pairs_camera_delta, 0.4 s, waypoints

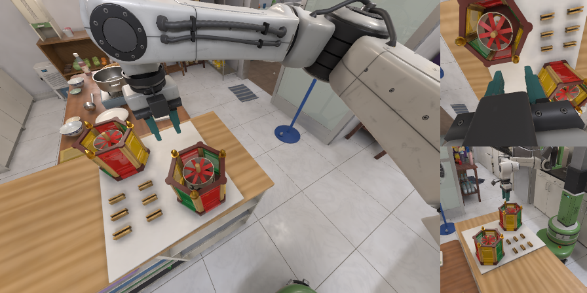R -135 -41 373, -1 62 78, -86 39 -32, 40. Base. Camera 1407, 0 -62 -78

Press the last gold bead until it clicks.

position x=+4 y=+1 z=-5 rotation rx=-0.2 ry=+0.2 rz=-0.1 | base forward=+0 left=+0 turn_left=+0.0
